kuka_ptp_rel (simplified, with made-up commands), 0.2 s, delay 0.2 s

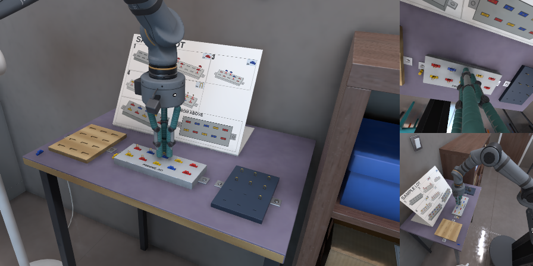R joints 11 -6 55 83 -13 48 -78, 650 -73 40, 0 0 -100, 87 -49 0, 13. Torso joints 773. Base. Camera 84 -426 441, 81 36 -46, 43 -90 4

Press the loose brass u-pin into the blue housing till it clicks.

PTP_REL {A1 -0.28, A2 -0.14, A3 -0.47, A4 0.19, A5 -0.06, A6 0.28, A7 0.37}
GRIP(0.0)
